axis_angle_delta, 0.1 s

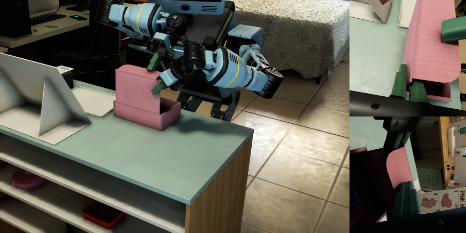R 540 76 213, 81 -2 -59, 59 -1 81, 0. L 580 125 154, -2 -70 -72, -100 3 0, 6. Base. Camera 1739 851 726, -78 -44 -44, -50 86 3

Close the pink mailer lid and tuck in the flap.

right position: 0.1 0.0 -0.9; rotation: -0.10 -0.98 -0.20 0.8; gripper: 0.0
left position: 0.1 0.0 -0.4; rotation: 0.52 0.61 0.60 0.6; gripper: 0.0
base: 0.0 0.0 0.0
